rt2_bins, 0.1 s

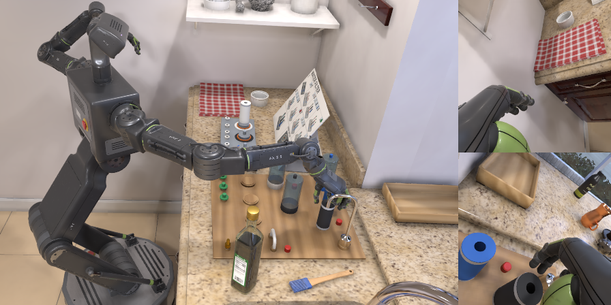R 503 -687 113, 1 0 -100, 70 -72 0, 59, tips 15 9 125, 23 84 126, 6 83 126, -10 40 66, -22 39 60. L 259 402 251, 0 -1 -100, -100 0 0, 96, tips 15 12 123, 21 -106 124, 4 -106 125, -13 -107 122, -28 -104 102. Base. Camera -395 -1369 1022, 48 67 -57, 84 -54 7

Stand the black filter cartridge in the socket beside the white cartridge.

0 128 128 124 128 128 128 117 128 130 128 128 126 128 128 126 128 128 128 128 128 128 128 128 128 128 128 128 128 0 128 128 128 128 128 128 128 128 128 128 128 128 128 128 128 128 128 128
